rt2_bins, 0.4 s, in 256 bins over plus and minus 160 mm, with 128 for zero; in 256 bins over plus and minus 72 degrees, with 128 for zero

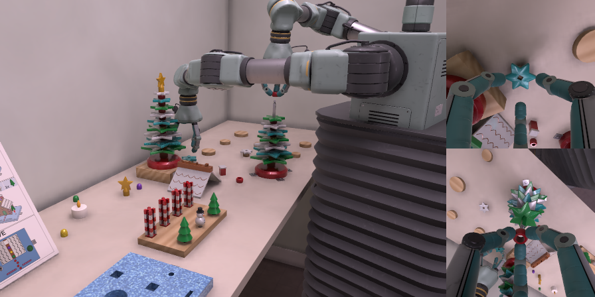R 395 51 275, 9 -6 -99, -45 89 -9, 17, tips 0 -17 146, 15 8 146, -14 7 147. L 655 188 64, 0 0 -100, 36 -93 -1, 50, tips 0 33 147, 28 -16 147, -29 -17 146. Base. Camera -307 996 455, 67 -68 -30, -71 -70 1

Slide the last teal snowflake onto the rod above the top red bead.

0 128 128 123 124 132 128 251 128 128 128 128 128 128 128 128 128 128 128 123 128 128 128 166 128 128 128 128 128 128 128 128 128 128 128 128
